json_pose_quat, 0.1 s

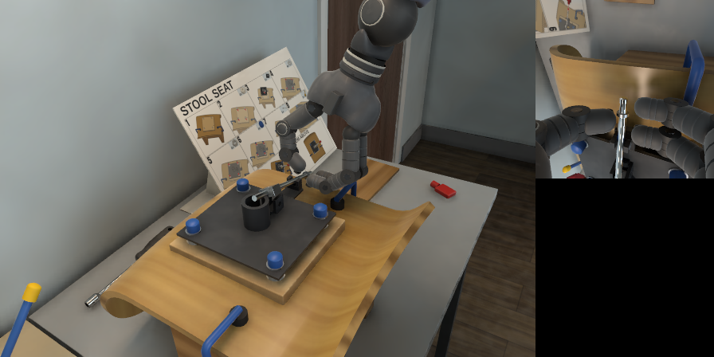R 389 -688 227, 43 -8 -90, -54 78 -32, 16, tips 0 -20 158, 15 18 160, -15 18 160. Base. Camera 601 -107 625, -21 -81 -54, -95 29 -7
{"arm": {"position": [0.389, -0.688, 0.227], "rotation": [0.195, -0.313, 0.923, -0.108], "gripper": 0.016, "thumb": [0.000, -0.020, 0.158], "index": [0.015, 0.018, 0.160], "middle": [-0.015, 0.018, 0.160]}, "base": [0.000, 0.000, 0.000]}

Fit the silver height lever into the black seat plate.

{"arm": {"gripper": 0.013, "thumb": [0.000, -0.018, 0.158], "index": [0.015, 0.016, 0.160], "middle": [-0.015, 0.015, 0.160]}}
